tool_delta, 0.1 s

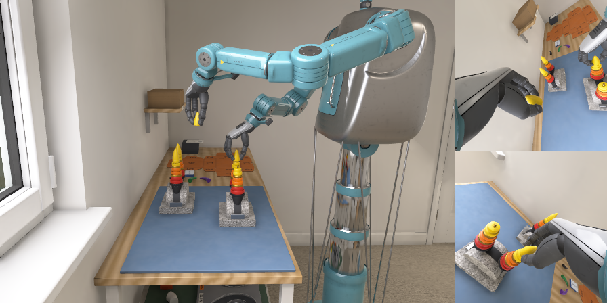R 39 335 1333, 0 100 -1, -99 0 -10, 16, tips 14 31 125, 24 63 125, 7 63 126. L -95 168 1140, 1 100 -1, 60 -1 -80, 17, tips 15 -27 125, 24 -59 125, 6 -59 126. Base. Camera 573, 0 23 97, 100 -1 0

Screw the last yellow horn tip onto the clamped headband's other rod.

R501500501500499557485t503515496i499492498m500492497 L500500500500500500485t502490498i499507498m500502499 B500500500
